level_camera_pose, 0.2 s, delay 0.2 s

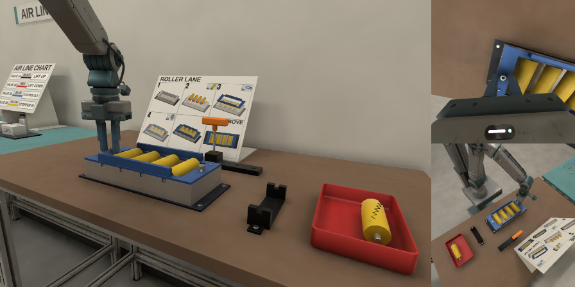R -275 169 637, 0 100 0, 99 0 -12, 23. Base. Camera 239, 1 24 97, 100 -2 0
R431542409500600500599500488023 B500500500

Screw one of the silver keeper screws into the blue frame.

R431542409500600500563500578023
